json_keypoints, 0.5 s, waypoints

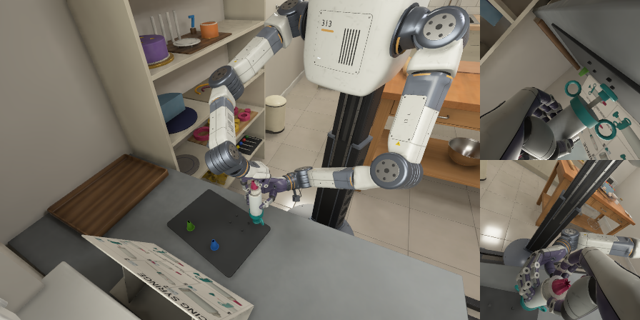R 470 -14 210, -3 -2 -100, -99 12 2, 32, tips 15 22 124, 24 69 125, 7 69 125, -10 43 56, -22 42 51. L 470 -15 128, 96 27 4, -27 96 5, 36, tips 15 -20 124, 21 -71 125, 4 -71 126, -13 -72 121, -28 -69 109. Camera 840 399 787, -47 -61 -64, -76 65 -6
{"right": {"points": [473.3, -12.1, 330.1, 495.9, -17.3, 209.6, 444.5, -11.0, 210.8], "thumb": [14.7, 22.1, 124.3], "index": [23.7, 68.7, 125.2], "middle": [6.8, 69.1, 125.1], "ring": [-9.9, 43.0, 56.1], "little": [-22.0, 42.2, 50.8]}, "left": {"points": [354.3, -47.9, 123.5, 462.0, 11.7, 129.0, 477.4, -41.9, 126.4], "thumb": [14.9, -20.3, 124.3], "index": [21.3, -71.0, 125.1], "middle": [4.4, -71.3, 125.6], "ring": [-12.8, -71.9, 121.5], "little": [-28.2, -68.7, 109.1]}}

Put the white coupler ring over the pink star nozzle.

{"right": {"points": [475.1, -13.0, 329.5, 483.0, -27.4, 209.2, 457.2, -0.6, 210.0], "thumb": [16.6, 40.0, 120.1], "index": [22.9, 59.3, 123.4], "middle": [6.6, 61.2, 122.8], "ring": [-10.1, 42.5, 55.9], "little": [-21.6, 42.2, 50.7]}, "left": {"points": [354.0, -47.9, 124.1, 463.6, 4.9, 129.4, 475.0, -35.0, 127.5], "thumb": [15.5, -52.2, 114.3], "index": [20.8, -55.0, 121.2], "middle": [4.6, -63.2, 122.3], "ring": [-12.5, -67.1, 120.5], "little": [-28.5, -66.7, 108.8]}}
